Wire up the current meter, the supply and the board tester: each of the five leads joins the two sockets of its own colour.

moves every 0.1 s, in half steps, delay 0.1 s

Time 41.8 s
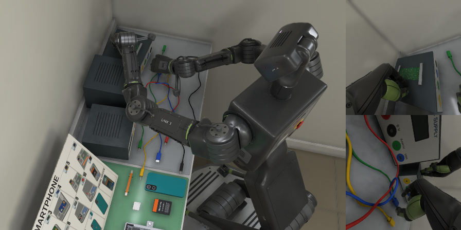C557 R514829520506580560401497515018t515524625i515570626m506544574r490540566l479539559e605791519 L476813529499600505530505405000t514463624i516444626m506456575r490460566l479461559e497774430

L501530497
hold
hold
R499506496499502498500 Lt502499500
R499512491501502497500 L501534497
R499518491 L499538498
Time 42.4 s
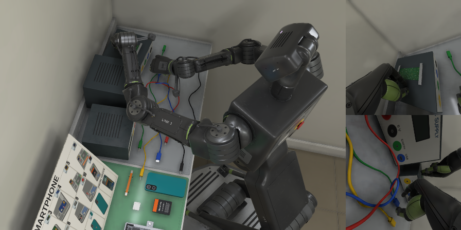C557 R514830519508580560401498516018t515524625i515570626m506544574r490540566l479539559e604792518 L476813529499600505530505405000t514463624i516444626m506456575r490460566l479461559e498774430

R499520498 L501540497
R499516503 L502542499
R499510503 L500544500497500499500t502499500
hold
R498504504
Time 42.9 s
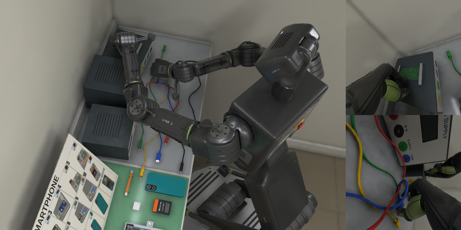C557 R514833518508580560401498516018t515524625i515570626m506544574r490540566l479539559e604793517 L476813529499600505529505405000t514463624i516444626m506456575r490460566l479461559e498774430

Rt500507500i500495500 L501546497t503498500
hold
Rt500507500i500494500
Rt500506500i500494500 Lt503498501
Rt500506500i500494500
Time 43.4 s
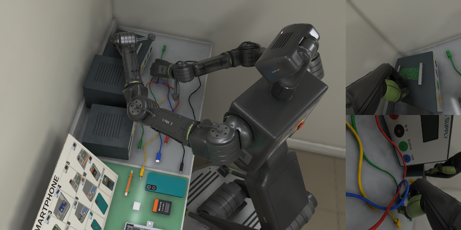C557 R514833518508580560401498516007t515532625i516564626m506544574r490540566l479539559e604793517 L476813529499600505529505405000t514463624i516444626m506456575r490460566l479461559e498774430

Rt499506500i500494500 L500548500
Rt499506500 L500548500t504498500
Rt500507498i501493498m500500499
Rt501510497i502490497m500500497r500500497l500500498
R499496506500492500500t502510496i502489497
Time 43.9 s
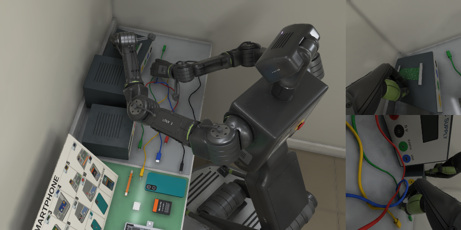C557 R514833518508580560401498516000t515541624i516555625m506544573r490540565l479539559e604793517 L476813529499600505529505404000t514463625i516444626m506456575r490460566l479461559e498774431

R499490506500484500500t501509497i501491497m500500497l500500497
R502482506497474499500t501508497i501492497m500500497r500500497l500500498
R502478506497466499500t501509497i501491497m500500497l500500498
R502480506500470500500t500501501i500499501m500499504r500500504l500500503 Lt504497500
hold
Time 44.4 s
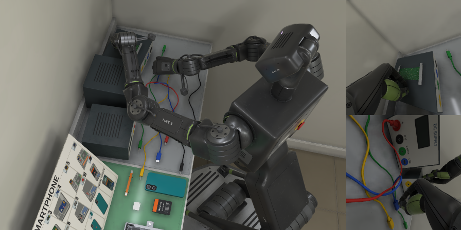C557 R515828519494580560400498493000t515542624i516553625m506544570r490540562l479539556e611789523 L476813529499600505529505404000t514463625i516444626m506456575r490460566l479461559e498774431

Rt500499500
Rt501508497i501492497m500501500r499500500l500500501 Lt505497500
R498498508500490500500t501506498i501494498m500500497r500500497l500500497
R502492513500476500500i501496499r500500497
R503490518497470499500m500500497r500500497 Lt505497499
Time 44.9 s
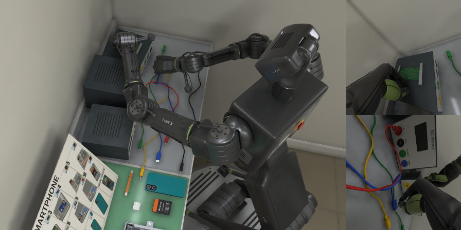C557 R515827519488579560402498483000t515542624i516553626m506543572r490540564l479539557e614787525 L476813529499600505529505404000t515463625i516444626m506456575r490460566l479461559e498774431

R503492518497468499500m500500497r500500497l500501498
R504492519498466501500r500501498
R507494524500464500500t500504498m500500498r500501498
R508498526499462498500
R508500526497462499500
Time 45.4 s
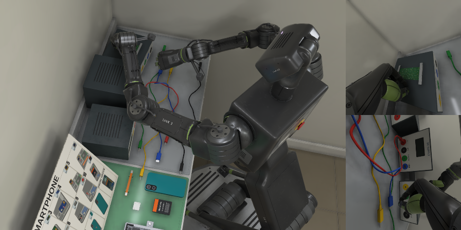C557 R516824524469580552412498452000t515542624i517553626m506544568r490541561l478540555e623778533 L476813529499600505529505404000t515463624i516444626m506456575r490460566l479461559e498774430

R508500529497462499500
R508500529499462498500t501504499 Lt505496500
R508498529499464498500
R507498527499466498500e508472509
R503500525499466498500e504504499
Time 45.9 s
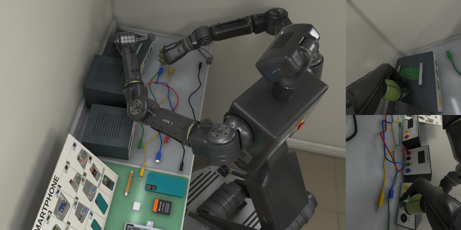C557 R518823530454580539433498425000t515541624i517553626m506544568r490541561l478540555e626765538 L476813529499600505529505404000t515463625i516444626m506456575r490460566l479461559e498774430

R498506521497464499500e495522493
R488508518498462501500i500497499
R479516515498460501500
R476518512500464500500
R481516508500472500500
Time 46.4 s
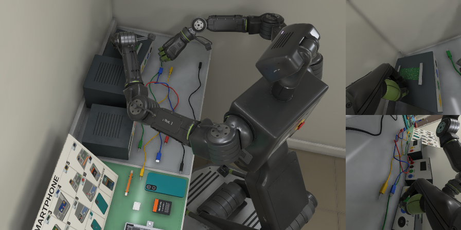C557 R515826533444580521462497408000t515541624i516553626m506544568r490541561l478540555e620772535 L476813529499600505529505404000t515463625i516444626m506456575r490460566l479461559e498774430

R487510506500484500500
R493506505500494500500i501497499
Lt505495499
Rt500504499
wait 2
R496504505
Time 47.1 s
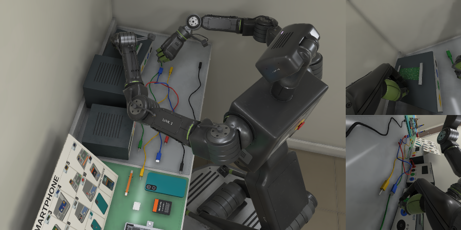C557 R514826534442580517469497405000t515541624i517553626m506544568r490541561l478540555e617773533 L475813529499600505529505404000t515463624i516444626m506456575r490460566l479461559e498774430

R496506508
R494506509
R494506509
hold
hold
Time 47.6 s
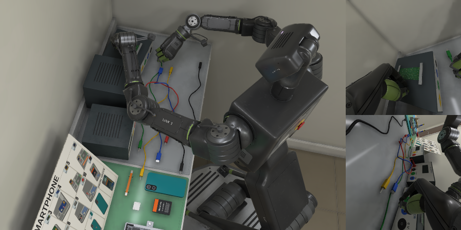C557 R513827535442580517469497405000t515541624i517553626m506544568r490541561l478540555e615774533 L476813529499600505529505404000t515463624i516444626m506456575r490460566l479461559e498774430

Lt505495499
Rt500503499
R498502501500506500500t500499499i500501500m500500501r500500501l501500501
R499500498500514500500t500490500i499510501m500500503r500500502l500500502
R501500494499524498500t500483500i498517500m500500505r500499505l500500503
R502500492499530498500t500483500i498516500m500500505l500500502e525478515
R499500488500534500500t500489500m500500502l500500502
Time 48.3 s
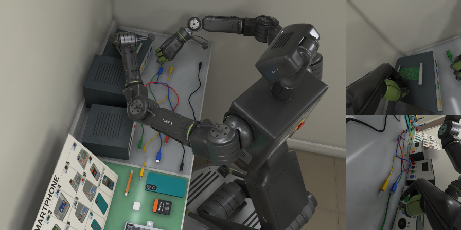C557 R514827533445580524457498410008t515530624i516564626m506543572r490540564l478540557e620771535 L476813529499600505529505404000t515463624i516444626m506456575r490460566l479461559e498774430

R500498490500536500500t500496500m500500501
R500498490499536498500e508466511
R501498487499534498500m500500501l501499501e506482505
R501500487497534499500e504504499
R500500490497536499500
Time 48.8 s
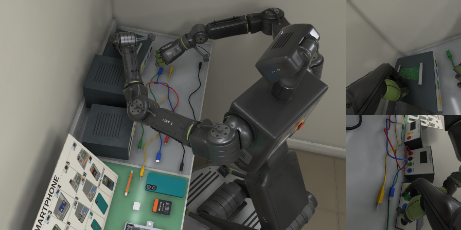C557 R515825530456580541431498428019t515523624i515571626m506543574r490540566l479540559e622766537 L475813529499600505529505404000t515463624i516444626m506456575r490460566l479461559e498774430

R499498491500536500500
R497498492500536500500t500501500
R495500493500538500500
R493502493500538500500
R492504491500536500500
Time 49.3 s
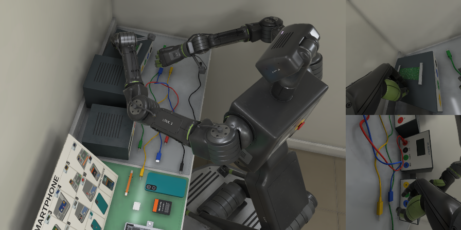C557 R516825526472580552410498456018t515524624i515571626m506543574r490540566l479539559e621777533 L476813529499600505529505404000t515463624i516444626m506456575r490460566l479461559e498774430

R492506491500536500500
R492508491500536500500
R492508491500534500500
R492508491502534499500 Lt505496499
R493508493502536499500
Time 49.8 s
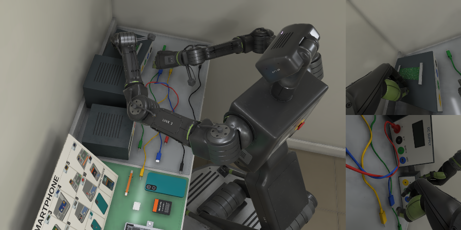C557 R515826523490580559401497487018t515524624i515571626m506543574r490540566l479539559e612786526 L475813529499600505529505404000t515463624i516444626m506456575r490460566l479461559e498774430

R493508493500536500500
R492508491500534500500
R493508493500530500500
R495506496500522500500e470504482
R496504501499512498500 Li499499499
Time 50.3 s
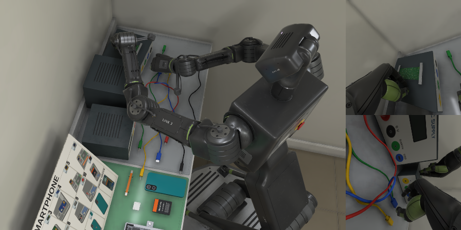C557 R514828520509580559402497518018t515524624i515571626m506543574r490540566l479539559e603790518 L475813529499600505529505404000t515463624i516444626m506456575r490460566l479461559e498774430

Lt504496500
R499502506500502500500
hold
R498504504 Li500500501
hold
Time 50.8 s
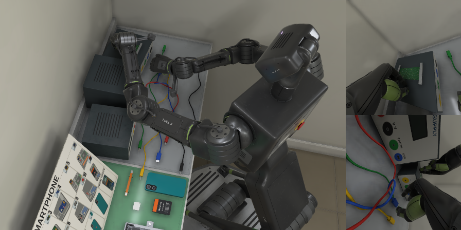C557 R514828520511580559403497523018t515524624i515571626m506543574r490540566l479539559e602790518 L475813529499600505529505404000t515463624i516443625m506456575r490460566l479461559e498774430

R496506505
R497510502
R496514501499502498500
R497514502
R497514502
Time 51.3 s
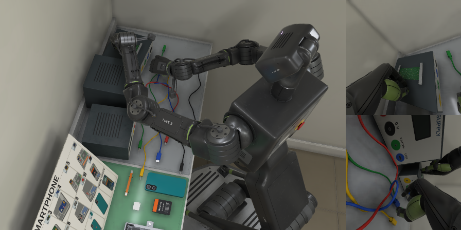C557 R514830519512580559403498523018t515524624i515571626m506543574r490540566l479539559e601791517 L475813529499600505529505404000t515463624i516443626m506456575r490460566l479461559e498774430

R498514504
R498514504
R499514506
R499514506 Lt504497499
R497514507
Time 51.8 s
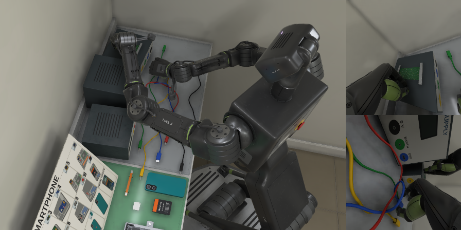C557 R514833519512580559403498523018t515524624i515571626m506543574r490540566l479539559e601792516 L475813529499600505529505404000t515463624i516443626m506456575r490460566l479461559e498774430

R497514507
R498514504
R498514504
R498502504 Lt503496500i500500499
hold
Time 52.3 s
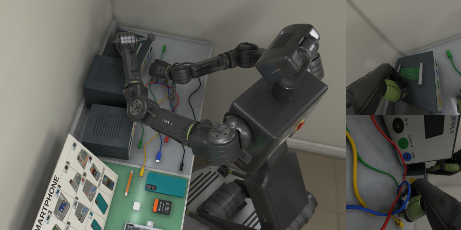C557 R514835519512580559403498523018t514524624i515571626m506543574r490540566l479539559e601793515 L475813529499600505529505405000t515463624i516444626m506456575r490460566l479461559e498774430

Rt502500501
Rt501500500
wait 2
R502500506500502500500
R503496505
R501498504498502501500 Lt504496500
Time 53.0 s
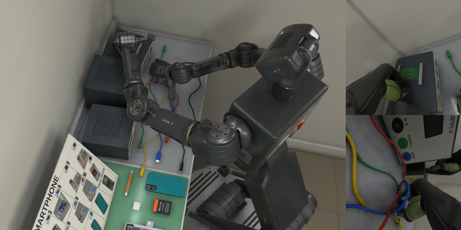C557 R515834519513580559403498524018t515524624i515571626m506543574r490540566l479539559e602793515 L476813529499600505529505404000t515463624i516444625m506456575r490460566l479461559e498774430

hold
Li500500501
R498502504t500504500i500494500
Lt504497500
Rt500504500i500494500
